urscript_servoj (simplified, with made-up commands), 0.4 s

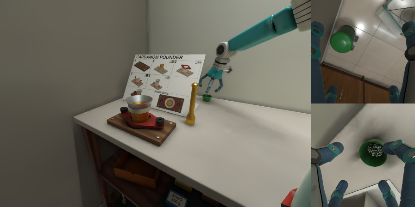R joints 58 88 -83 56 113 -50 -135, 463 -731 83, 31 -13 -94, -34 91 -24, 75, tips 0 -44 123, 44 0 123, 0 44 123, -44 0 123. L joints 75 81 -39 120 -67 110 -28, 352 319 320, 0 0 -100, 0 -100 0, 126, tips 0 73 123, 73 0 123, 0 -73 123, -73 0 123. Torso joints 453. Base. Head -40 23. Camera 148 -59 262, 71 -59 -39, -64 -77 0
right: servoj([1.0038, 1.5290, -1.4457, 0.9764, 1.9711, -0.8662, -2.3625])
right: rq_move(104)
right: set_thumb([0.000, -0.044, 0.123])
right: set_index([0.044, 0.000, 0.123])
right: set_middle([0.000, 0.044, 0.123])
right: set_ring([-0.044, 0.000, 0.123])
left: servoj([1.3155, 1.4052, -0.6851, 2.0888, -1.1770, 1.9232, -0.4861])
left: rq_move(0)
left: set_thumb([0.000, 0.073, 0.123])
left: set_index([0.073, 0.000, 0.123])
left: set_middle([0.000, -0.073, 0.123])
left: set_ring([-0.073, 0.000, 0.123])
set_torso([0.453])
set_base([0.000, 0.000, 0.0000])
set_head([-0.6957, 0.3960])

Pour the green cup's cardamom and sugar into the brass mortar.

right: servoj([0.9206, 1.4634, -1.4287, 0.9294, 1.9920, -0.7950, -2.3939])
left: servoj([1.3148, 1.4060, -0.6846, 2.0892, -1.1769, 1.9229, -0.4866])
